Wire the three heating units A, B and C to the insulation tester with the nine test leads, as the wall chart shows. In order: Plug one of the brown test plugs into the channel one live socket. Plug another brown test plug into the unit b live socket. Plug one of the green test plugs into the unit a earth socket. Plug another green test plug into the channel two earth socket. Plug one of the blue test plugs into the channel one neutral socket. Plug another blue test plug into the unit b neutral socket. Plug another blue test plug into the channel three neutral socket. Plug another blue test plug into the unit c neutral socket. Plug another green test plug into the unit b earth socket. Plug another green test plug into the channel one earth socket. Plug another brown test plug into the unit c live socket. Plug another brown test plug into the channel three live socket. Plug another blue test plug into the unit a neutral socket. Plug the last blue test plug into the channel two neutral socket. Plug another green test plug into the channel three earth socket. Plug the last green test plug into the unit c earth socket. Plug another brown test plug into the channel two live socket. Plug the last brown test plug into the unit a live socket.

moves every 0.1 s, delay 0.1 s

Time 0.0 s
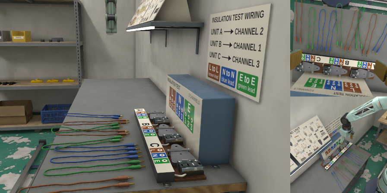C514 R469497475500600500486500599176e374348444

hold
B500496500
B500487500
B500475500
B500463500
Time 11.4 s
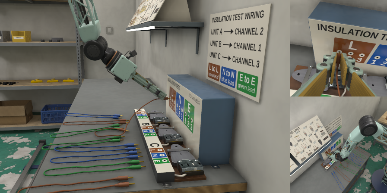C514 R516562520579560512516500401010e416404471

R515502502
R515501502
R516502502
R513502502
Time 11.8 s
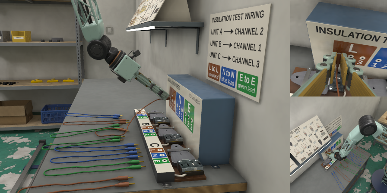C514 R518562520578561512516500401011e418405470

R510502502
R504501501
R498500500
R497499499
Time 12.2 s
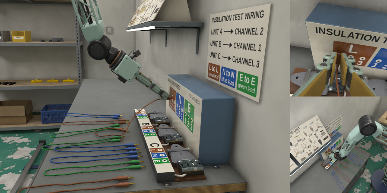C514 R519562520579560513516500401010e418405470

hold
R498500499
hold
R497500499500500500510
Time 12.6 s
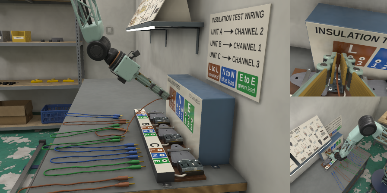C514 R519562520580559513516500401010e418405470

hold
hold
hold
R499499500
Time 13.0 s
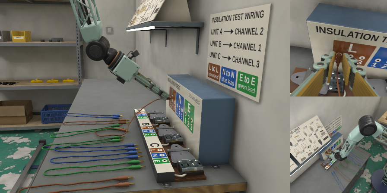C514 R518562520579559513516500401021e417405470

R494492499
R486485498
R475478497
R466475495
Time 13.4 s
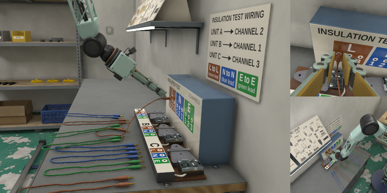C514 R513557519579559513516500401021e415402470

R457476494
R452481493499502500500
R450491491499506500500
R449503489499509501495
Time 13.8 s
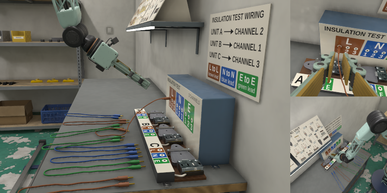C514 R494548516580559512515501401021e402391467

R451516488499513501500
R454525487499515500500
R455530487499516500500
R456531486499516501500
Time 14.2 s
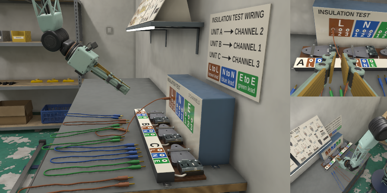C514 R473555511580559499498501400016e389392477

R461535486498516501500
R471540487498515501500
R487544489499511501500
R502543492499507501500
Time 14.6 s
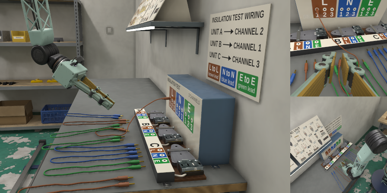C514 R459571505579559482477501403016e381404492

R510535494500504502500
R510523497
R506510498500500501500
R502504500500500501500
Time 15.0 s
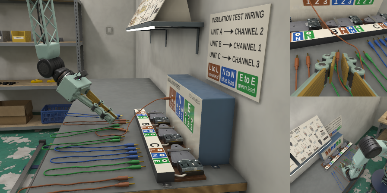C514 R462584503577560477472500404016e387417499

hold
hold
R509502498
R520504495500499500500
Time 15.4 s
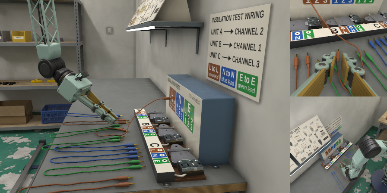C514 R463584503577560477472500404016e388418499

R527506492
R526507492501498500500
R517510495
R507512498
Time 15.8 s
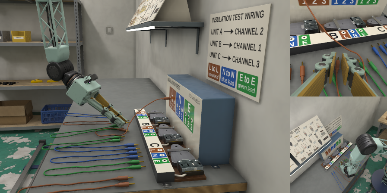C514 R473587500577561478473500404016e396420496

R498510501
R493507502
R489504503
R488502503
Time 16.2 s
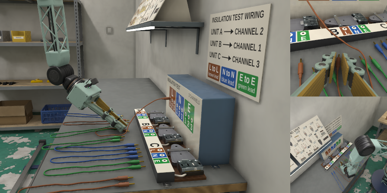C514 R472591500577560479473500404016e398424498

R492502502
R496502501499500501484
R499503500499500501500
hold
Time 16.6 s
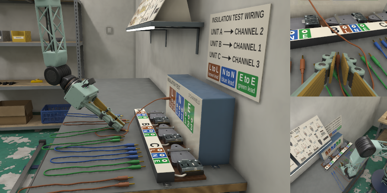C514 R470591501577560479473500404013e395424500

hold
hold
hold
R498502499500500501510
R498502499500500501507
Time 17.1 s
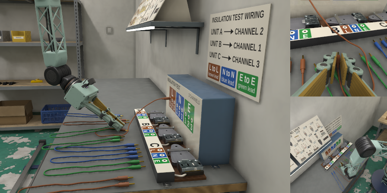C514 R470591501577560479473501404010e395424500

hold
hold
R500503501
hold
